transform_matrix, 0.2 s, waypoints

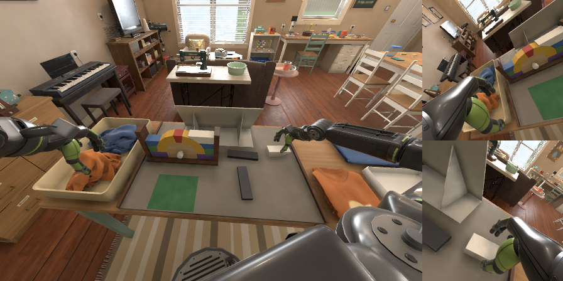R 442 -527 859, 5 16 -98, 94 -34 -1, 62, tips 15 8 125, 24 85 125, 6 86 125, -10 40 66, -21 40 60. L 434 196 1076, 1 1 -100, -98 19 0, 62, tips 14 -8 124, 24 -85 125, 6 -85 125, -10 -40 66, -21 -39 60. Base. Head -20 45. Camera 98 -29 1385, 66 -24 -71, -34 -94 0
right matrix: 0.340 0.939 0.055 0.442 0.924 -0.345 0.164 -0.527 0.173 -0.005 -0.985 0.859; gripper: 0.062; thumb: 0.015 0.008 0.125; index: 0.024 0.085 0.125; middle: 0.006 0.086 0.125; ring: -0.010 0.040 0.066; little: -0.021 0.040 0.060
left matrix: -0.192 -0.981 0.007 0.434 -0.981 0.192 0.011 0.196 -0.012 -0.004 -1.000 1.076; gripper: 0.062; thumb: 0.014 -0.008 0.124; index: 0.024 -0.085 0.125; middle: 0.006 -0.085 0.125; ring: -0.010 -0.040 0.066; little: -0.021 -0.039 0.060
base: 0.000 0.000 0.000
head: -0.349 0.785

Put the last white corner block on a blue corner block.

right matrix: 0.340 0.939 0.055 0.442 0.924 -0.344 0.164 -0.527 0.173 -0.005 -0.985 0.860; thumb: 0.015 0.009 0.125; index: 0.024 0.086 0.125; little: -0.022 0.040 0.059
left matrix: -0.192 -0.981 0.006 0.434 -0.981 0.192 0.009 0.196 -0.010 -0.004 -1.000 1.076; middle: 0.006 -0.086 0.125; little: -0.021 -0.039 0.059
